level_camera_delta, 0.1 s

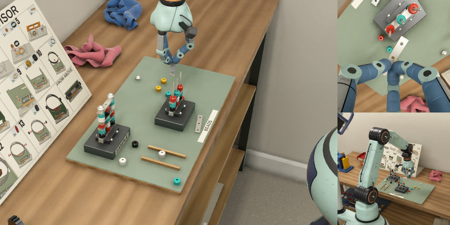R 28 670 1056, 0 100 0, -100 0 3, 1, tips 0 -13 146, 5 3 145, -6 3 146. Base. Camera 815, 2 62 78, 100 -4 0

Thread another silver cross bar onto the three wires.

R511489469499533499509t500517490i480488484m521488483 B500500500
